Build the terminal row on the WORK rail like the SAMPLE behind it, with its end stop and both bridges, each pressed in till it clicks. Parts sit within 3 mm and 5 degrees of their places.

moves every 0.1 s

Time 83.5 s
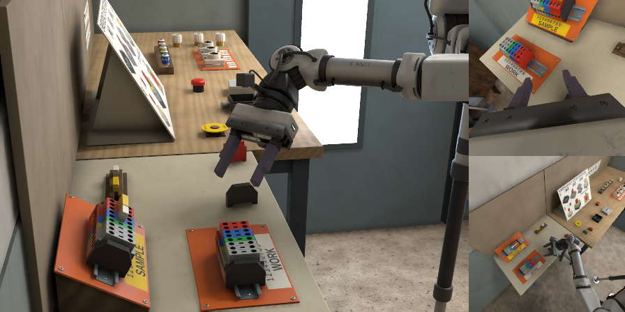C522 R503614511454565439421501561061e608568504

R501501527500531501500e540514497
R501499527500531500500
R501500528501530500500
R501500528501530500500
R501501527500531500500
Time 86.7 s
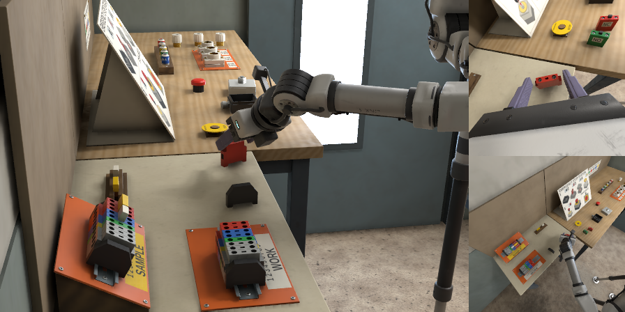C522 R502621572456563563582500558061e614579504

hold
hold
hold
R500500500500499500471
hold
hold
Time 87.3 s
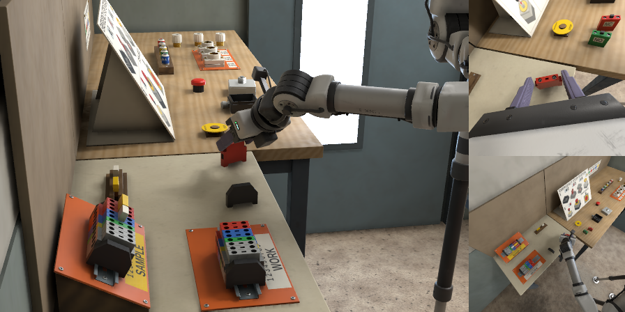C522 R502621572455563563581500558049e614579504

hold
hold
hold
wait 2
R500492499
R500483498500499500500
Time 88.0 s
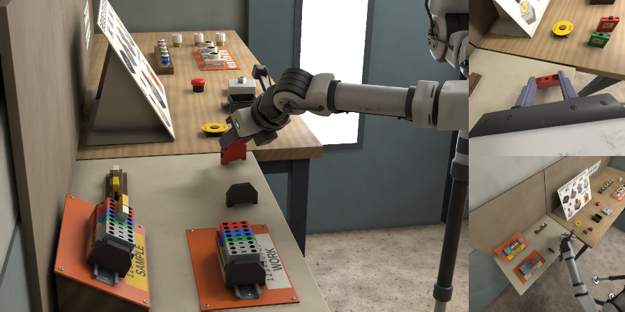C522 R502619572455563563581500558043e614579504

R500474490500494500500
R500471482500487500500
R499475474500479501500
R499483471500473501500
R499489470500470500500
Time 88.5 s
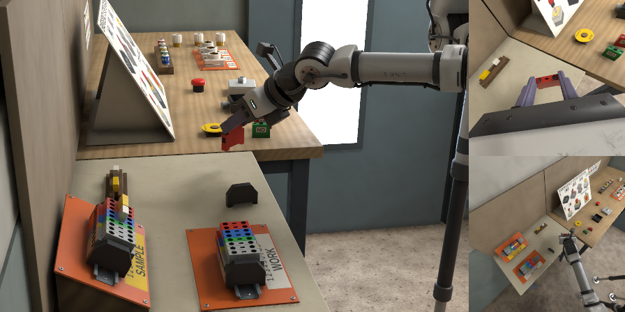C522 R501608560437563545558500582043e623564504

R499492471500470500500
R500495473500473500500e507445514
R500497476500475500500e508487504
R499498474501474500500e509520495
R498498471500471501500e505530492
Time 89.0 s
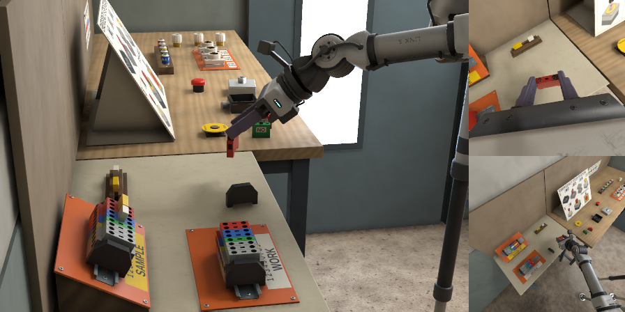C522 R501606547424564511514500599043e628547507

R499498469500469501500e498528493
R498498469500468501500e488524494
R498499469500469500500e482516495
R499500469500469500500e476509497
R500501469500469500500e473503498
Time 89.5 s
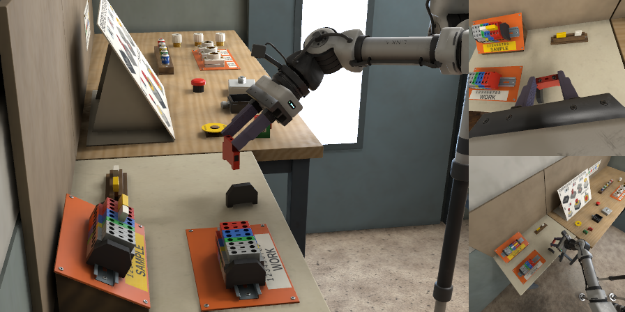C522 R500606531429563469460500592043e622557505

R500501470500469500500
R499502469500469500500
R499503470500469500500
R500503470500469500500
R501504470500469499500
